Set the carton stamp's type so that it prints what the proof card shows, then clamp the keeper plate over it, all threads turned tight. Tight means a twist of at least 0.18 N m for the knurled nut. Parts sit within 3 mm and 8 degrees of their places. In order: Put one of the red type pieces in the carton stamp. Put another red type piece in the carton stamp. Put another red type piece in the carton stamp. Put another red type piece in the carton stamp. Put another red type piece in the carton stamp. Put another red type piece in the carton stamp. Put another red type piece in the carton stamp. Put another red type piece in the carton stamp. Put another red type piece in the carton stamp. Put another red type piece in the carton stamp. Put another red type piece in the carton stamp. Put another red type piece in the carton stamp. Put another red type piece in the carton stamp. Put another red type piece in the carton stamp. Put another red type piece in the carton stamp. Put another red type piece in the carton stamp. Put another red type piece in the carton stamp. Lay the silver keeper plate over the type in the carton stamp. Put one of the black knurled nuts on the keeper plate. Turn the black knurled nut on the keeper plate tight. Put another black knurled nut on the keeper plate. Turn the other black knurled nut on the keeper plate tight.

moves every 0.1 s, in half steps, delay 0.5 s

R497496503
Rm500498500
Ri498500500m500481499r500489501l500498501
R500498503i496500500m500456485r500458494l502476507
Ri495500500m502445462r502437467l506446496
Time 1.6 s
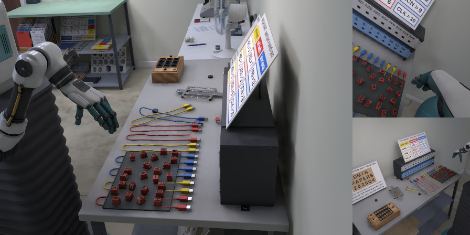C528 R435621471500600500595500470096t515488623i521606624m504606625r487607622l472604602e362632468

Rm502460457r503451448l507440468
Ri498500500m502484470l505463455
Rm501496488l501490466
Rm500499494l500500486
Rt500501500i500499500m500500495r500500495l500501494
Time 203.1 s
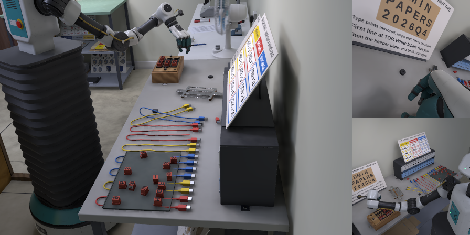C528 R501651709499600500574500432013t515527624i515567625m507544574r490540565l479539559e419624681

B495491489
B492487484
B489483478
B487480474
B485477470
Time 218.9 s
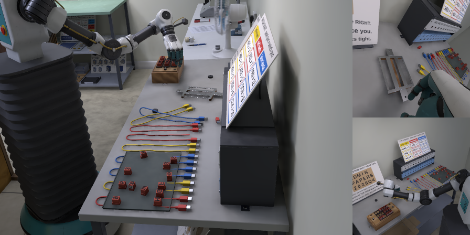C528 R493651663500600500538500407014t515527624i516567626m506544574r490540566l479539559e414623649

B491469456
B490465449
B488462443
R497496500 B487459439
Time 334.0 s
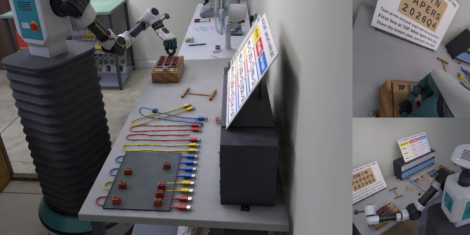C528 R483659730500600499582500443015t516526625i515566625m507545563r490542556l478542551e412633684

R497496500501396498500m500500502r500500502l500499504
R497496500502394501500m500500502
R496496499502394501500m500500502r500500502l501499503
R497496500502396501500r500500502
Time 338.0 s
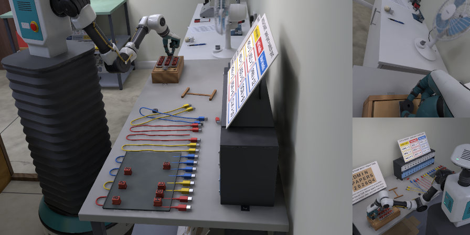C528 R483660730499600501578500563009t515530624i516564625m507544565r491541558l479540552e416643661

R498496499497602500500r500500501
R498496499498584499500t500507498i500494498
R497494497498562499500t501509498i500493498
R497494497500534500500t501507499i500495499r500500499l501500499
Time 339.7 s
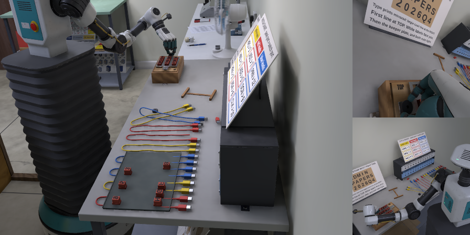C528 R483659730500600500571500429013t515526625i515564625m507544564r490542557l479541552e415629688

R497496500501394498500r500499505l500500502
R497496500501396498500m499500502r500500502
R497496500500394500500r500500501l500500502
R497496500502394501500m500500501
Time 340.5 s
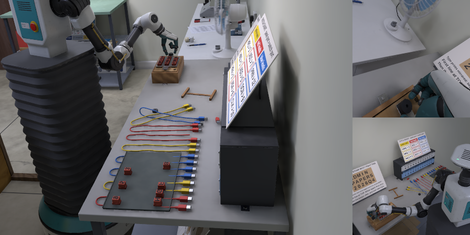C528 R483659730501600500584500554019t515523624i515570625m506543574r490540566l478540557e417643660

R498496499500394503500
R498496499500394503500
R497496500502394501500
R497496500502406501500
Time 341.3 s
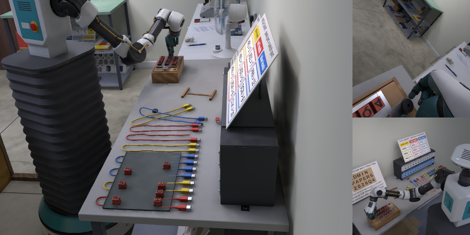C528 R483659730500600500454500589019t515523624i515570625m506543574r490540566l479539559e444628657

hold
hold
R498496499t500505500i500495500
hold
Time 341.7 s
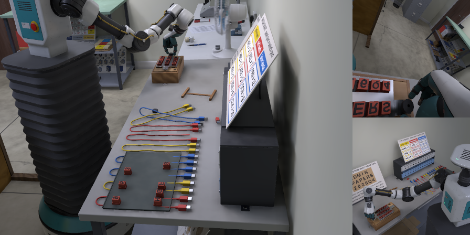C528 R483659730499600501420499560019t515523624i515570625m506543574r490540566l479539559e446621667

Rt500505500i500495500
R498496499498502499500t500505500i500499500
hold
R497498500500504500500t499504500
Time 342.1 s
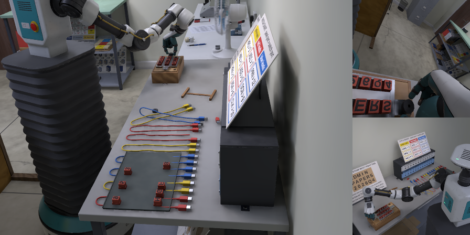C528 R483659730500600501419499558019t515523624i515570625m506543574r490540566l479539559e446621668

R497498500500520500500t500502499i501494499
R497496500500544500500t500508497i501489497m500500498r500500498l500500499
R497498497500570500500t501513496i502484496m500500497r500500497l500500497
R497496497500592500500t502514496m500500497
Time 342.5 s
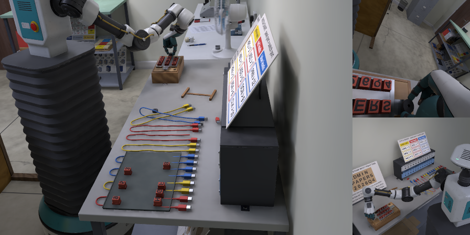C528 R483659730500600500419500559011t516529625i515567626m507543574r490540566l479539559e446621668

R497496497500602500500i502486496m500500497r500500497l501500498
R498496499501604498500m500500497r500500497l501501498
R498496499501604498500m500500497l501501498
R497496500501606498500m500500497r500500497l500500498
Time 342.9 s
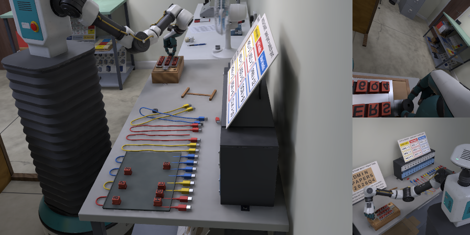C528 R483660730500600500429500570009t515530624i516566625m507543574r490540566l479539559e445624664

R497496500500606500500m500500497l500500498
R498496499500606500500m500500497r500501497l500500498
R498496499498606499500
R498496499498606499500m500501497l500501498
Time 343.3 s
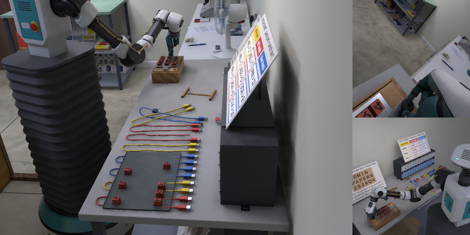C528 R483660730500600500497500600008t515531624i516565626m507544569r490540561l479540555e436636648

R498496499498606499500r499501499
R500496500498606499500
R500496500496604499500
R498496499497606500500r500501499l500501500
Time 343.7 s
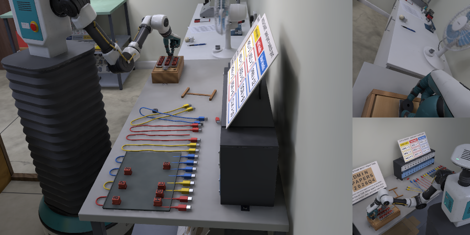C528 R483660730499600501558500582008t516531624i516565625m507544566r491540559l479540553e424642653

R498496499498606499500
R498496499498602499500
R500496497498584499500
R500496497498562499500
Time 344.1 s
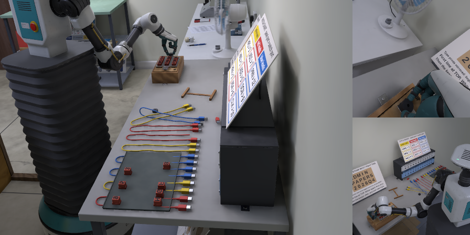C528 R483660730499600501598500521009t516530624i516564625m507545563r490541557l479541551e411642668

R500496497500534500500
R500494497500514500500
Rt504514496i501489497r500501499
hold
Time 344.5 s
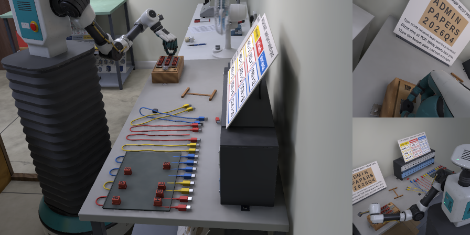C528 R483660731500600501587500451009t515530624i516564625m507545563r490542556l478542551e412634683

hold
R500494497t501508498i500494498
R500490497500494500500t499500500i501500500r500499500
R500490497500478500500t499498500i500502500
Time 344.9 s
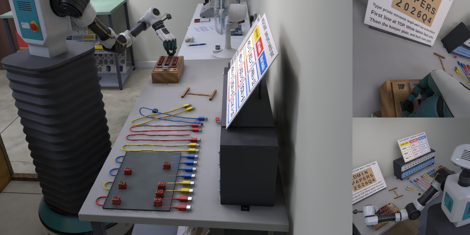C528 R483660731501600500569499427009t515530624i516563625m507545563r490542556l478542551e415628689

R498492499500456500500t499497500i500504500
R496498499502428501500t500496499i500505500m500499503r500499502l500499501
R496498499500408500500t500496499i500504500m500499506r500499504l501498505
R497498497500396500500m500500506l500499503
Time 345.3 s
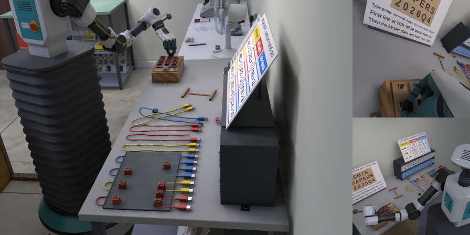C528 R483659730501600500569499427010t516529624i515564625m507545563r490543556l478542551e415629688

R498496499500396500500t500499500i499501500m500500506r500499506l500498505
R497496500500396500500m499500505l500499504
R497496500501396498500m500499503r500499504
R497498500501396498500t500501500m500500502
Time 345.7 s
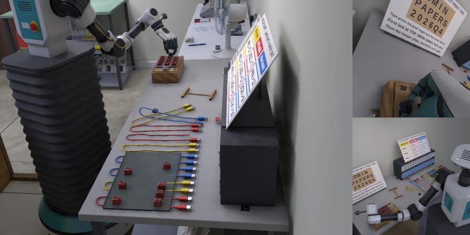C528 R483659730500600500586500449016t515525625i516567625m507544564r490542556l478542551e412633684

R498498499500394500500m500500502r500500502l501500501
R497496500502392501500
R497496500502392501500
R496496499502394501500
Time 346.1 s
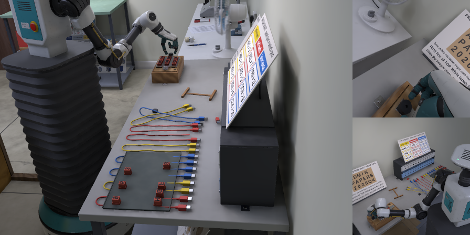C528 R483659730500600500598500520019t515522624i515570625m507543572r490540563l478539557e411641670

R497496500500396503500
R498496499500396503500
R498496499500394503500
R498496499500396503500
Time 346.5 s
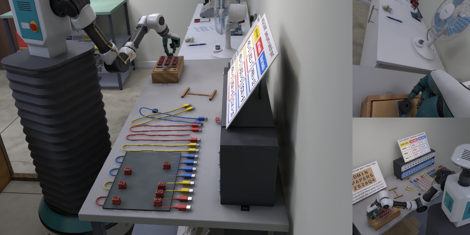C528 R483659730501600499559500581018t515523624i515570625m506543574r490540566l479539559e423642655

R497496500500398503500
R496498502500414503500
R497498500502436501500
R496498499500466500500
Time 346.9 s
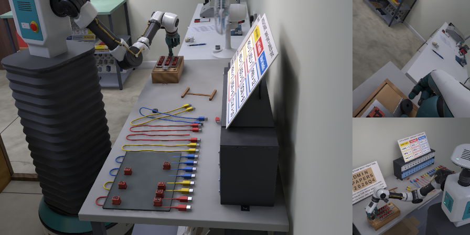C528 R483659730501600500480501598018t515523624i515570625m506543574r490540566l479539559e441631652

hold
R497498497500498500500
hold
hold
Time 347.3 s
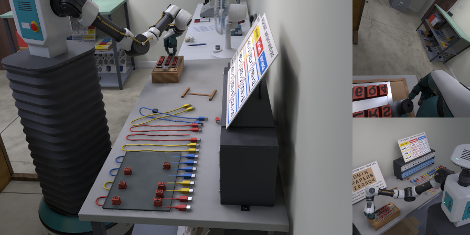C528 R483659731500600500425500566018t515523624i515570625m506543574r490540566l479539559e446622666

hold
hold
Rt500504500i500495500
R496494499
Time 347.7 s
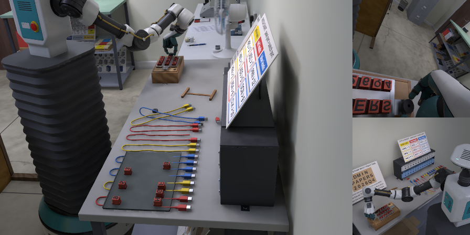C528 R483660730499600500419499558018t515523624i515570625m506543574r490540566l479539559e446621668

R496494499498502499500t500504500i500495500
Rt500503500i500499500
Rt500503501i500501500
R498498499500504500500t500503501
R497496500500522500500t500500499i500497500
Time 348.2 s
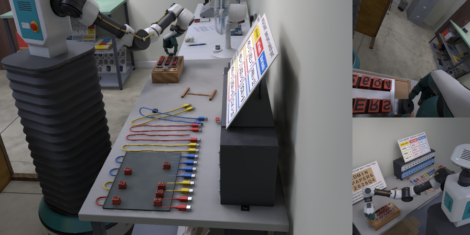C528 R483660730499600500419499558017t515524624i515569625m506543574r490540566l479539559e446621668

R496496499500544500500t500505498i501491498m500500499r500500499
R497498497500570500500t501510497i502487497m500500497r500500497l500500497
R497498497501590498500t501511497i502488496
R497496497501602498500t502512497i502487496m500500497r500500497
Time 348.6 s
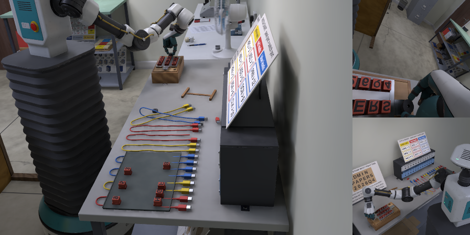C528 R483659730500600500419500559012t515528625i515568626m506543574r490540566l479539559e446621668

R497496497500606500500m500500497r500500497l501501498
R498496499500606500500m500500497l501501498
R497496500501606498500t503511497i501486496m500500497r500500497l500501498
R497496500501606498500m500500497l500500498
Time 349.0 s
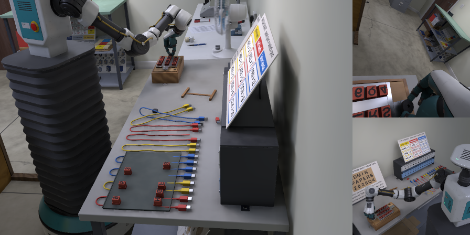C528 R483660731500600499445500584009t514530624i516565625m506543572r490540564l479539557e443629656

R498496499501606498500t503512497m500500497r499501497l500500498
R498496499498608499500
R498496499498606499500i502487496m500500497l500501498
R498496499497606497500
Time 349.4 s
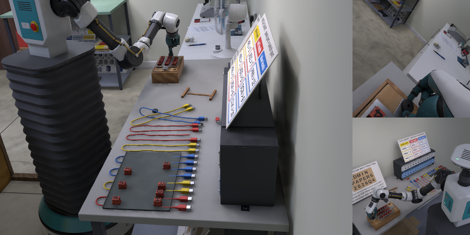C528 R483660730499600500506501600008t514531624i516565625m506543569r491540561l479540555e436636649

R498496499496606499500m500501498r500501499l500501499
R497496500497604500500
R497496500498604499500
R497496500498606499500t501513496m500501500r500502499
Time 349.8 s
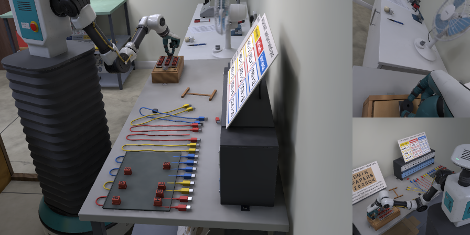C528 R483659730499600501578500562009t516530624i515564625m507543565r490541558l479541552e416643661

R498496499498602499500
R498496499498584499500
R497494497498562499500
R497494497500536500500
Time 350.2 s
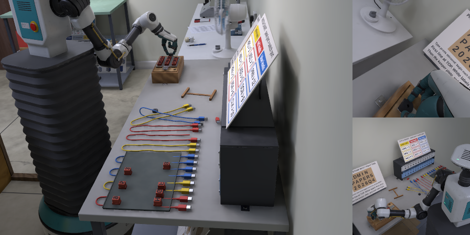C528 R483660730499600501600501503009t516530624i515564625m507544563r490541557l478542551e410640673

hold
hold
hold
R498492499t501507498i501494498
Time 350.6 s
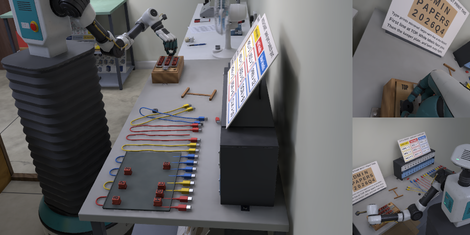C528 R483660731500600500576500435010t515529624i515563625m507545563r490543556l478542551e414629688

R498490499500496500500t499500500i500499500
R498490499500478500500t500498500i500502500
R497492500500456500500t500496500i500504500
R496498499500430500500t500496500i500505500
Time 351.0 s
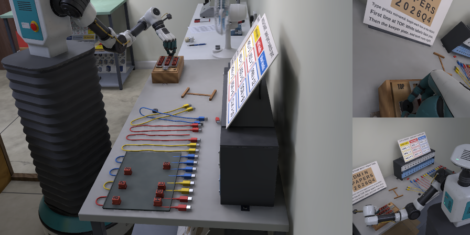C528 R483659730500600500569500427010t515529624i515563625m507545563r490543556l478542551e415628689

R496498499500408500500m500500501r500499501l500500501
R497498497501398498500i500502500m500499505r500497503l501498503
R498496499501394498500i500501500m500500506r500497504l501497504
R498496499501394498500i500501500m500500506r500499506l501498506
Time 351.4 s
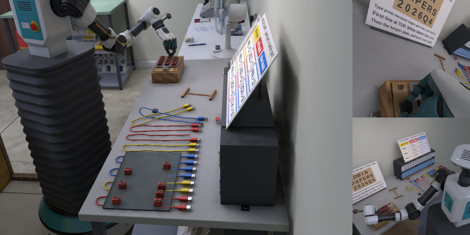C528 R483659730500600500573500431012t515528624i515564625m507545563r490543556l478542551e415629688

R497496500501394498500m500500505r500500504
R497498500500394500500m500499504r500500502
R497498500500394500500m499499503r500500502l500500502
R497496500502396501500r500500502
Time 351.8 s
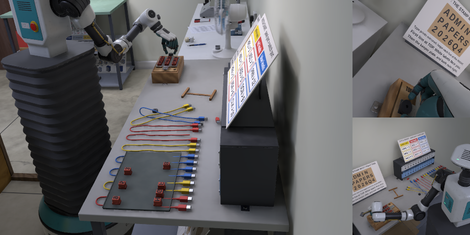C528 R483659730500600500598500483018t515524624i515569625m507545565r490542557l478541552e410638677

R496496499502394501500m500500501r500500502
R496496499502394501500m500500501r500500502
R497496500500396503500
R498496499500396503500
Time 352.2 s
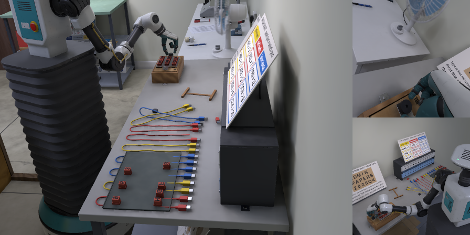C528 R483659730500600500584500554018t515524624i515570625m507544572r490540563l479539558e415643662

R500496500500394503500
R498496499500394503500
R497496500500398503500
R496498502502416501500
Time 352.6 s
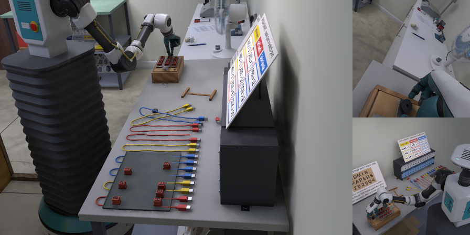C528 R483659730501600500517500599018t515524624i515570625m506543574r490540566l479539559e435636649

R497498500502438501500
R496498499500466500500
hold
hold
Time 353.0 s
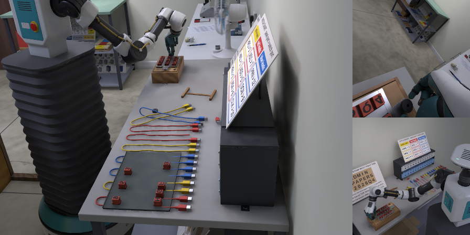C528 R483659730500600500446500584018t515524624i515570625m506543574r490540566l479539559e445626660

R497496497500500500500
hold
hold
R497498500t500505500i499496500
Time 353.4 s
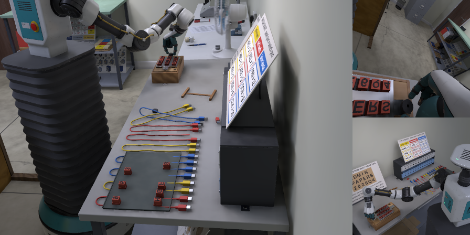C528 R483659731500600500419499558018t515524624i515570625m506543574r490540566l479539559e446621668

R500498500
Rt500505500i500496500
R497496500500502500500t500504500i500495500
Rt500504500i500498500
R496496499500504500500t500502499i500498499
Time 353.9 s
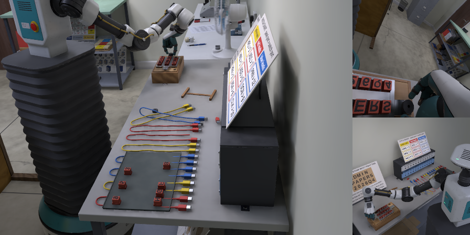C528 R483659730499600500419499558018t515524624i515570625m506543574r490540566l479539559e446621668

R497496497500522500500t501508498i501493498m500500498r500500498l500500499
R498496499498544499500t501513496i502487496m500500497r500500497l501500497
R497496497498570499500t501514496m500500497
R497496497501592498500t502514496i502487496m500500497r500500497l501501497
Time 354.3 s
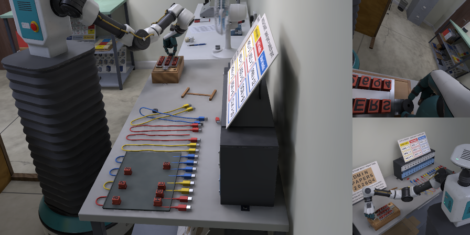C528 R483660731499600500419499559011t515529624i515567625m506543574r490540566l479539559e446621668

R497496497501602498500m500500497r500500497
R498496499500604500500t503513496m500500497r500500497l500500498
R497496500500606500500m500500497r500500497l500500498
R497496500501606498500
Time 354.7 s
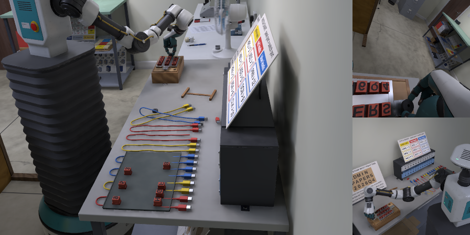C528 R483660731499600500429500570009t514530624i515565625m506543572r490540564l479539558e445624664

R497496500501604498500m500500497r500501497l500501498
R497496500500604500500
R499496502498606499500m500500497l500501498
R499496502498606499500m500501498r499501499
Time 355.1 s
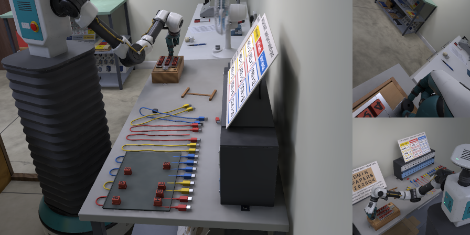C528 R483660730500600500488500599008t514531624i515565625m506544569r490540561l479540555e439634650

R497496500498604499500
R498496499497604500500
R500496500497606500500t503514496r500501499l500501499
R499496502497606500500
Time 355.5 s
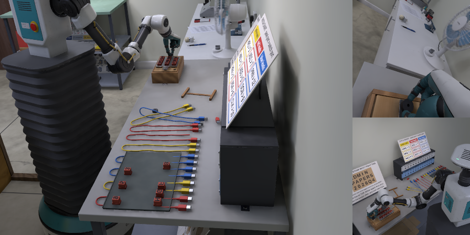C528 R483660730499600501565500576008t515531624i516565625m506544565r491541557l479541552e419643657

R497496500498606499500
R498496499498602499500
R498494499497584500500
R498494499497564500500t503514496i501489497r500501500
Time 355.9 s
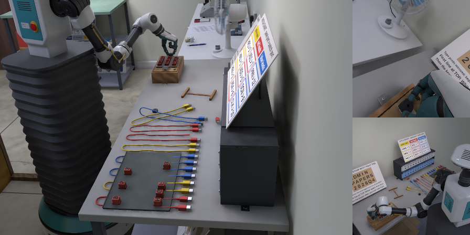C528 R483660730499600501598500521009t515530624i516564625m506545563r490542557l478541551e411642668

R498496499500536500500
R498494499500514500500
hold
hold
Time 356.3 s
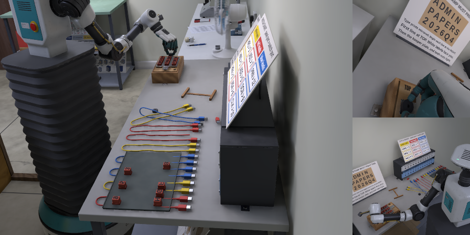C528 R483660730500600501583500444009t515530624i516564624m506545563r490542556l478542551e413631686

R498492499t502511497i501492498
R498490499500496500500t501504499i501497499
R498490499500478500500t500499500i500501500
R498492499500456500500t500497500i500503500
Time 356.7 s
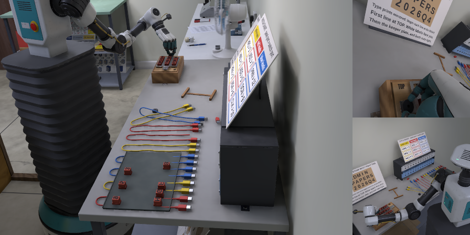C528 R483660731501600500569499427009t515530624i515564625m506545563r490543556l478542550e415628689

R497496497500430500500t500496500i500505500
R497498497500408500500i500503500
R497498497500398500500
R496498499500396500500t500498500i500501500m500499504r500498503l500498503
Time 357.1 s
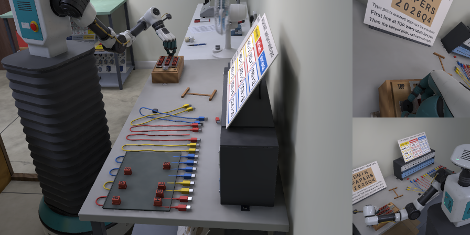C528 R483659731500600500569500428010t515529624i515564625m506545563r490543556l478542550e415628689

R497498500500394500500m500500506r500497504l500499503
R497496500501394498500m500500506r500498506l501498506
R497496500501394498500i500501500m500500506l501499503
R497496500500394500500m500500502l500500502
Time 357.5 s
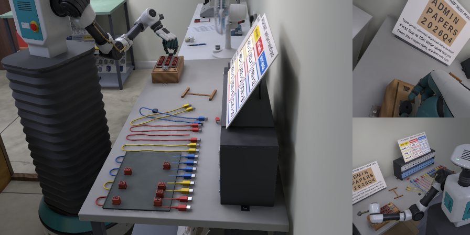C528 R483659730500600500594500465016t515525624i515568625m506545563r490543556l478542550e411636680

R497498500502394501500m500500502r500500502l500500502
R497496500502396501500m500500502r500500502
R497498497500394503500r500500502
R497496497500396503500m500500502r500500502l500500502
